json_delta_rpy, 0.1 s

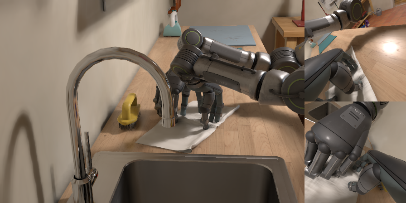R 764 -208 18, 1 1 -100, 42 91 1, 45, tips 18 24 148, 25 87 149, 5 87 149, -14 86 145, -33 89 130. L 660 -162 18, 0 -1 -100, 42 91 -1, 47, tips 18 -23 147, 25 -87 149, 5 -88 149, -15 -85 145, -32 -88 130. Camera 653 1013 527, 15 -92 -35, -99 -14 -4

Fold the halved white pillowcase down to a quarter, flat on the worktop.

{"right": {"position": {"x": 0.0, "y": -0.1, "z": 0.0}, "grip": 0.21, "thumb": {"thumb_x": 1.1, "thumb_y": 6.1, "thumb_z": -0.9}, "index": {"index_x": -1.0, "index_y": -3.6, "index_z": -0.8}, "middle": {"middle_x": 0.0, "middle_y": -2.5, "middle_z": 0.0}, "ring": {"ring_x": 0.0, "ring_y": -2.1, "ring_z": 0.0}, "little": {"little_x": -0.1, "little_y": -1.6, "little_z": 0.0}}, "left": {"position": {"x": 0.0, "y": -0.1, "z": 0.0}, "grip": 0.22, "thumb": {"thumb_x": 0.0, "thumb_y": -3.8, "thumb_z": -1.2}, "index": {"index_x": -0.8, "index_y": 1.9, "index_z": -0.3}, "middle": {"middle_x": 0.2, "middle_y": 1.5, "middle_z": -0.3}}}
